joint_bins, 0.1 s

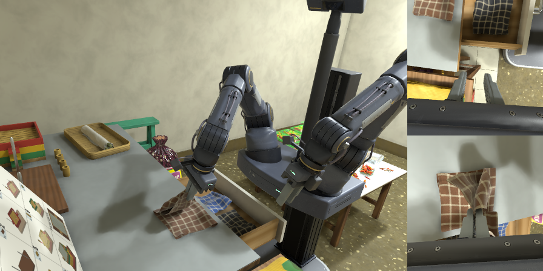R joints -33 63 -4 58 -31 79 41, 565 9 878, 7 -30 -95, -1 -95 30, 2. L joints 24 5 20 118 -7 48 -93, 389 224 932, 17 -26 -95, -98 0 -17, 30. Torso joints 443. Base. Camera 997 605 1390, -57 -72 -39, -80 59 7

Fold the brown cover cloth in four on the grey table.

126 133 127 122 127 133 128 1 129 128 127 128 129 128 125 69 128 128 128 128
